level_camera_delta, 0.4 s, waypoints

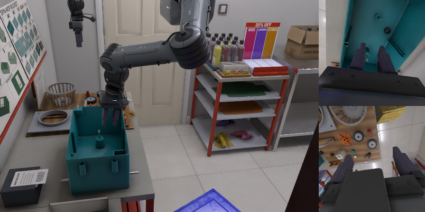R -436 452 1555, 0 100 0, -19 0 98, 94. L -174 582 925, -18 98 -4, -92 -18 -34, 30. Base. Camera 795, 2 48 88, 100 -4 0

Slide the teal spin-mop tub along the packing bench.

L563512500504519479500
